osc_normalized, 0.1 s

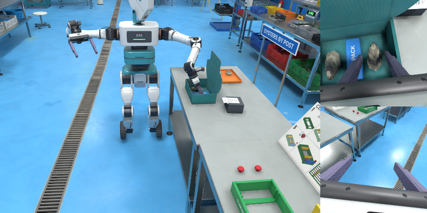R 515 -371 378, 71 40 -58, 49 -87 0, 128. L 549 465 57, 0 47 -88, 100 1 0, 68. Base. Camera 2205 -39 972, -85 9 -52, 10 100 2

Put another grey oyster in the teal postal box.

[0.000, 0.000, 0.000, 0.000, 0.000, 0.000, -1.00, -0.069, 0.006, 0.119, -0.014, -0.006, 0.033, -0.29, 0.000, 0.000, 0.000]
